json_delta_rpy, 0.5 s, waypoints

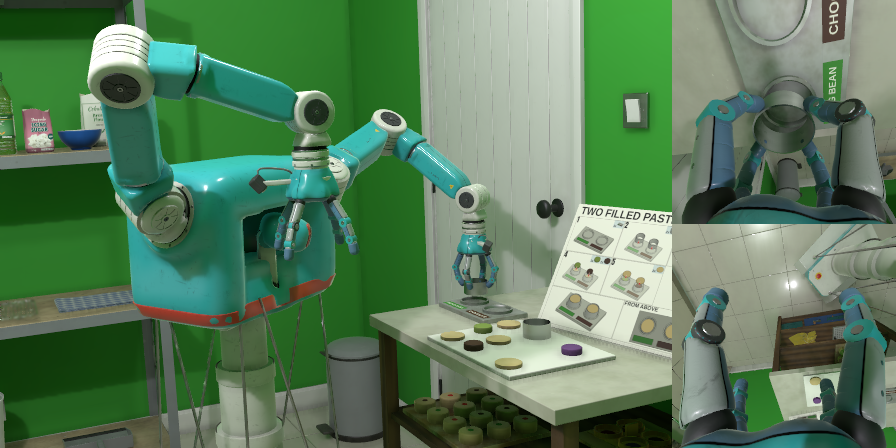R 353 -226 304, 0 0 -100, 0 100 0, 126, tips 0 -73 123, 72 0 123, 0 72 123, -72 0 123. L 273 596 63, 0 1 -100, 0 -100 -1, 55, tips 0 34 123, 34 0 123, 0 -35 123, -34 0 123. Base. Camera 1106 -1320 531, -54 83 -14, 84 54 -5

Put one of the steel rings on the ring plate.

{"right": {"position": {"x": -0.2, "y": 0.0, "z": 0.0}}, "left": {"position": {"x": -1.4, "y": -6.7, "z": -18.7}, "grip": 0.32, "thumb": {"thumb_x": 0.0, "thumb_y": -4.3, "thumb_z": -1.0}, "index": {"index_x": -5.5, "index_y": 0.0, "index_z": -1.1}, "middle": {"middle_x": 0.0, "middle_y": 5.4, "middle_z": -1.1}, "ring": {"ring_x": 6.3, "ring_y": 0.0, "ring_z": -1.1}}}
